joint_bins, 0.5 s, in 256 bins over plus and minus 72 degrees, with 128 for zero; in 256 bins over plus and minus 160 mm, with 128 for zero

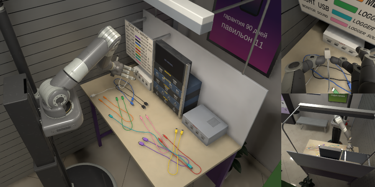R joints -17 60 36 111 54 -51 44, 552 461 145, 61 35 -71, 59 -80 12, 12, tips 0 -20 158, 30 95 176, 0 16 161, -30 94 176. Torso joints 954. Camera 146 -994 1338, 25 68 -69, 94 -35 0

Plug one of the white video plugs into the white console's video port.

114 131 124 113 169 110 138 0 128 128 128 128 128 128 128 128 128 128 128 128 128
